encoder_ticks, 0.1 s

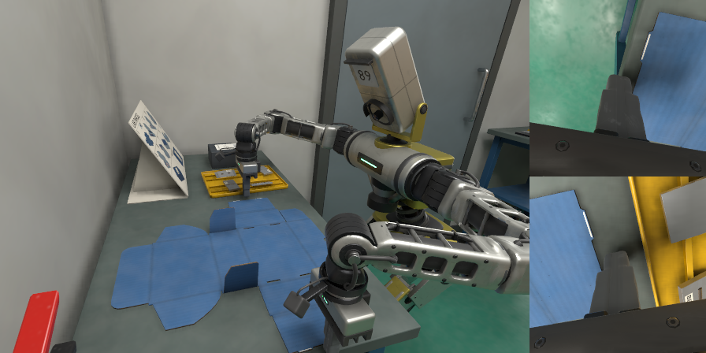R joints 99 46 -90 104 -83 95 -122, 438 -191 821, 0 0 -100, -1 -100 0, 0. L joints 106 69 -99 93 96 -95 23, 441 399 821, 0 0 -100, -1 -100 0, 0. Torso joints 217. Base. Camera 661 690 1269, -29 -87 -39, -95 30 3
3172,2574,1023,3227,1109,3124,662,0,3252,2837,919,3103,3138,964,2306,0,217,0,0,2048

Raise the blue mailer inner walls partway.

3161,2566,1018,3227,1099,3112,664,0,3240,2839,917,3117,3134,978,2325,0,217,0,0,2048
